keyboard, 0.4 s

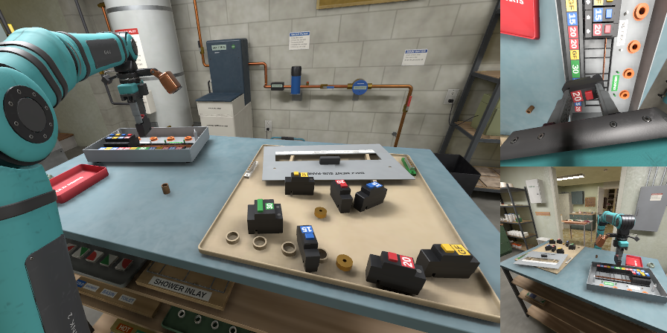R -406 223 802, 0 100 0, -9 0 100, 44. Base. Camera 1268, -3 49 87, 100 6 0

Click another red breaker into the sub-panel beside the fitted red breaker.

> a57 f17 w41 e8 x10
